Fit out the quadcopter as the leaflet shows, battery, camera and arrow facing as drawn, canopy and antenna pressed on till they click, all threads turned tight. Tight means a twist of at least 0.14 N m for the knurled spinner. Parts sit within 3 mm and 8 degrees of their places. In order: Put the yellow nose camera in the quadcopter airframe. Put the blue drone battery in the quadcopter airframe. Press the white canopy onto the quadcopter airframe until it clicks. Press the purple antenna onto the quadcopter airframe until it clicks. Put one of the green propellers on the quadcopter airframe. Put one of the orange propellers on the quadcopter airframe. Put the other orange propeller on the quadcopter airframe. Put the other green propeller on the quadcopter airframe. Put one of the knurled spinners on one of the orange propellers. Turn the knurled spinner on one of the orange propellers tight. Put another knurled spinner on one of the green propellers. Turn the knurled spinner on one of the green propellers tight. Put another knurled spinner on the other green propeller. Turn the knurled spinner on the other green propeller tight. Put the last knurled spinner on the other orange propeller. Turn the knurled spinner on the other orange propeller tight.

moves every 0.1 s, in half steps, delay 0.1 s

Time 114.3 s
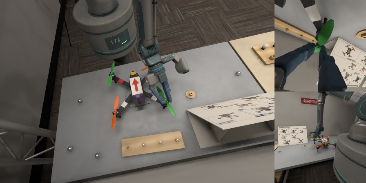C562 R521641310531568433590501543016e494502363

R498510501
hold
hold
R500500504500500500513
R503500505
hold
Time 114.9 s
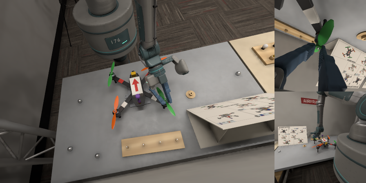C562 R521643310531567433590501543016e495505363

hold
hold
hold
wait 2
R495482508
R491466512
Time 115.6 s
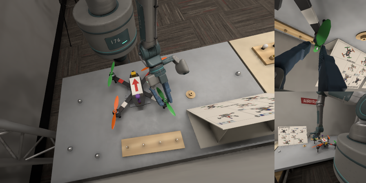C562 R522643311531568433590501543030e496505363

R480446514499498503500
R467436511501496509500
R444442492501492518500
R422456472505488527500
R409472454509484534500
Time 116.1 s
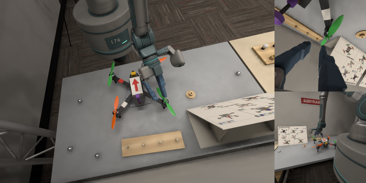C562 R512629312527571435588510547030e488491368

R406482445509478539500
R405490443512474539500
R407496442514474538511
R408500443514470536500
R408502443515468533500
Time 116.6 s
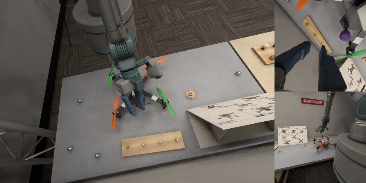C562 R488627296514584448567531568030e469484365

R408504443519466531500
R410508444519464528500
R409514445518462526500
R404518446519460524500
R407520446520456521500
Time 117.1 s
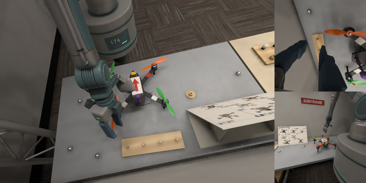C562 R464630280506594467530530591041e455489357

R414526447520454518500
R418532449519452516500
R422538451520452514500
R427546453518452510500
R432554457517454509500
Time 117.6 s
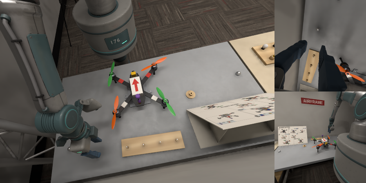C562 R441639265503599489483512598041e442507344

R444560466514462508500
R457564475510470505500
R475560485504482502500
R489552493501492502500
R497534499
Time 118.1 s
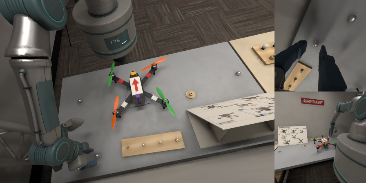C562 R429656257501600501456500590041e435535336

R501520502
R501506502
hold
hold
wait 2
R502496503
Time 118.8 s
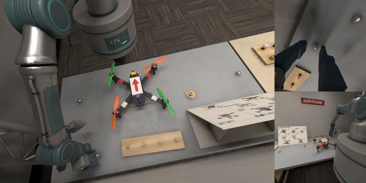C562 R429661257500600500455500589041e435541335

R505496504
hold
hold
hold
R506508506
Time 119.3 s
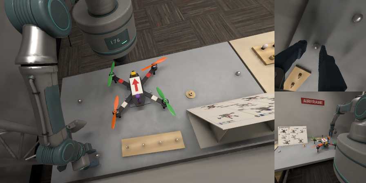C562 R429660257500600500455500589041e435540335

R510520508
R509526507
R504524502
R502518499
R503512498
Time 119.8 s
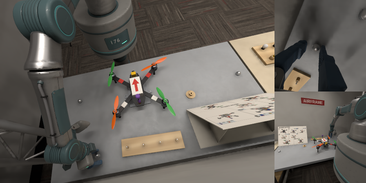C562 R431667258500600500455500589041e436545335

R503504498
R501504502
hold
hold
R501496502500500500460
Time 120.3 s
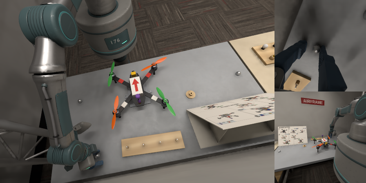C562 R431669257500600500455500589041e436548334

hold
hold
R500496504
hold
hold
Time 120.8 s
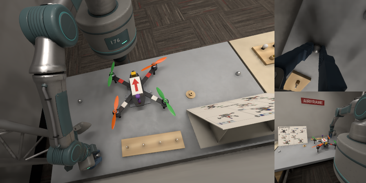C562 R431669257500600501455499589022e436549334

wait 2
R502478503
R503458505
R508434516
R513420529
R521412543
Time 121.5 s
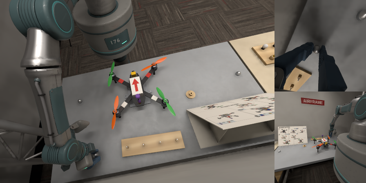C562 R432661258500600500455500589022e436540335

R530416557
R534424568502502499500
R538432575
R541440580
R543448584
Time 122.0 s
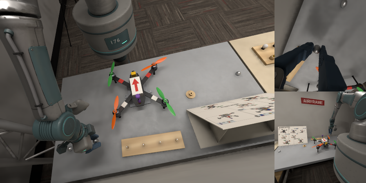C562 R439640273500600499456501590022e441510343

R545454587
R546460589502502499500
R543468584
R539480577
R532504560
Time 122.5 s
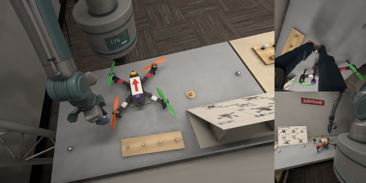C562 R451629295500600499457501590022e447489355

R524524544
R514536527
R507538512
R501530506
R500518504
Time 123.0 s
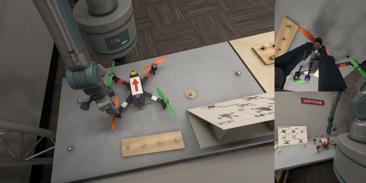C562 R456635305500600500457500590022e451490356

R500506504
hold
hold
R501502502
R500508500
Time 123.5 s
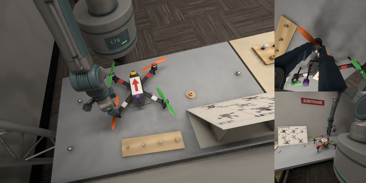C562 R456638306500600500457500590022e451491354

R500508500498500501500
R501506502
R502506503
R501508502
hold
